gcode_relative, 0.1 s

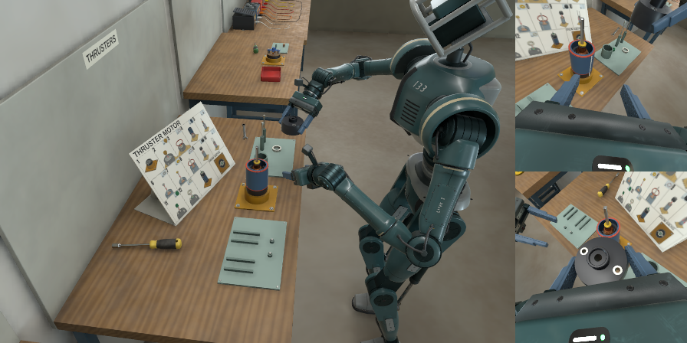R 469 -126 269, 49 57 -66, 76 -65 0, 83. L 445 77 215, 44 -75 -50, -87 -50 -1, 75. Base. Camera 489 1115 990, 7 -80 -60, -100 -8 0

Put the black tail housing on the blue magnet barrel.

T1 G91 G1 X-4.5 Y21.6 Z0.5 A-0.1 B0.1 C-1.7 S72.5
